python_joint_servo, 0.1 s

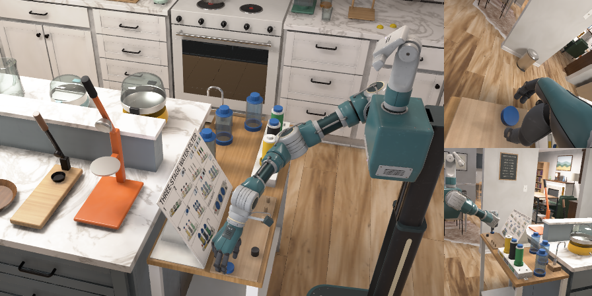R joints 59 -10 -80 60 53 -50 6, 521 302 903, 0 1 -100, 45 89 1, 57, tips 15 11 125, 23 82 125, 6 82 125, -10 41 66, -22 39 59. Torso joints 789. Base. Camera 415 1377 2185, 10 -79 -60, -99 -14 2
arm.servo_j([1.037, -0.171, -1.390, 1.046, 0.921, -0.875, 0.101])
arm.gripper.move(0.057)
arm.move_thumb(0.015, 0.011, 0.125)
arm.move_index(0.023, 0.082, 0.125)
arm.move_middle(0.006, 0.082, 0.125)
arm.move_ring(-0.010, 0.041, 0.066)
arm.move_little(-0.022, 0.039, 0.059)
torso.move(0.789)
base.move(0.000, 0.000, 0.000)

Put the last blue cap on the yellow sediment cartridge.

arm.servo_j([1.029, -0.177, -1.391, 1.025, 0.922, -0.861, 0.088])
arm.gripper.move(0.050)
arm.move_thumb(0.015, 0.017, 0.125)
arm.move_index(0.023, 0.077, 0.125)
arm.move_middle(0.006, 0.077, 0.125)
arm.move_ring(-0.010, 0.041, 0.065)
arm.move_little(-0.021, 0.039, 0.059)
